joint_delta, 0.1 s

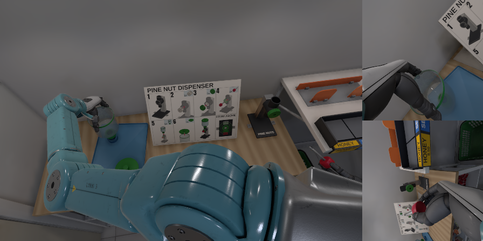R joints 30 50 -92 91 -124 -32 -43, 365 -115 208, 28 90 34, 60 11 -79, 28, tips 16 25 124, 21 69 125, 4 68 125. L joints -19 52 39 60 75 -52 -39, 259 727 197, 0 0 -100, -95 -31 0, 96, tips 15 15 122, 21 -105 125, 4 -99 125. Torso joints 548. Base. Camera -25 243 836, 50 23 -84, 37 -93 -3

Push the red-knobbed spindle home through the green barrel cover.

R417528620587645571331485t503531489i499478492m500489496 L434482535619490473542490t501479505i500512503m500504500 B500500500
